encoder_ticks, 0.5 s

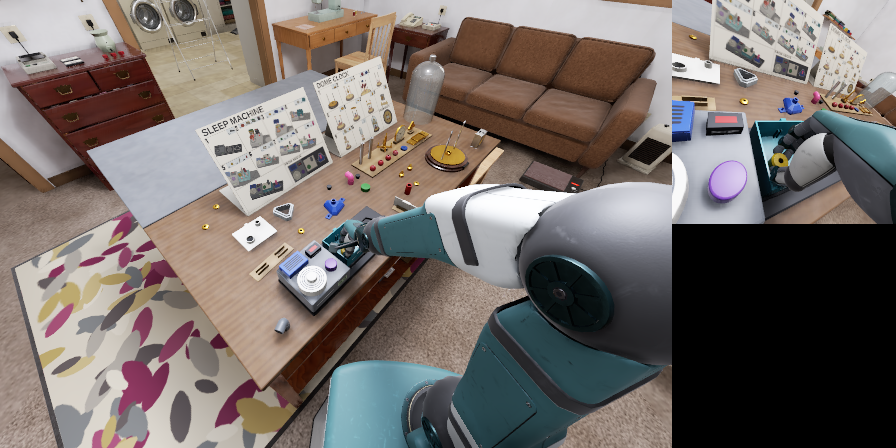R joints -25 3 140 -1 20, 428 204 59, -5 21 -98, 99 16 -2, 18, tips 16 30 124, 23 61 125, 6 63 125. Torso joints 485. Base. Head 7 50. Camera 17 182 653, 64 8 -76, 12 -99 0
1758,2088,3643,2032,2278,18,16,30,124,23,61,125,6,63,125,485,0,0,2048,2125,2612

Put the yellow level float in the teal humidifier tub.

1758,2090,3646,2025,2278,27,16,24,124,23,67,125,6,69,125,485,0,0,2048,2126,2612
